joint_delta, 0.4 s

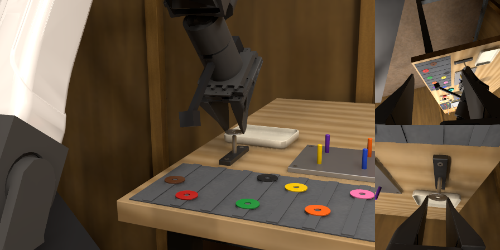R joints 40 35 88 19 98 7, 474 27 55, 55 30 -78, -50 86 -3, 29. L joints 45 -37 127 57 92 -14, 214 166 182, 40 -37 -84, 82 54 16, 75. Camera 53 -624 249, 45 86 -24, 88 -47 -3

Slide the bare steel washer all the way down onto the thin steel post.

R502504510482502500497
